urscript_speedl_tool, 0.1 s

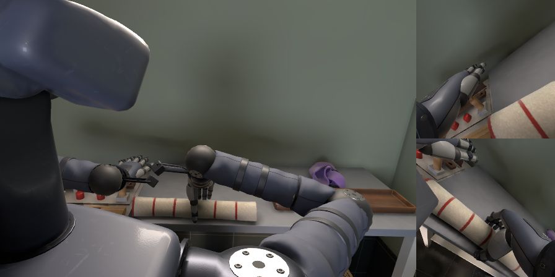R -28 439 647, 0 100 0, -3 0 100, 68, tips 15 5 125, 21 88 126, 4 88 125, -12 89 122, -27 90 109. L -210 422 729, 2 88 47, -3 47 -88, 30, tips 56 -104 74, 27 -144 97, 4 -153 102, -17 -145 97, -40 -123 85. Base. Camera 1320, 1 33 94, 100 -2 0

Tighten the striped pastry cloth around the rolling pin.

speedl(in_tool([0.000, 0.000, 0.000, 0.00, 0.00, 0.00]), a=5) # right
rq_move(130) # right
set_thumb([0.000, 0.022, 0.000]) # right
set_index([0.000, -0.024, 0.000]) # right
set_middle([0.000, -0.029, 0.000]) # right
set_ring([0.000, -0.029, 0.000]) # right
set_little([-0.005, -0.026, 0.003]) # right
speedl(in_tool([0.000, 0.000, 0.000, 0.00, 0.00, 0.00]), a=5) # left
rq_move(175) # left
set_thumb([0.000, 0.000, 0.000]) # left
set_index([0.000, 0.000, 0.000]) # left
set_middle([0.000, 0.000, 0.000]) # left
set_ring([0.000, 0.000, 0.000]) # left
set_little([0.000, 0.000, 0.000]) # left
set_base([0.000, 0.000, 0.00])
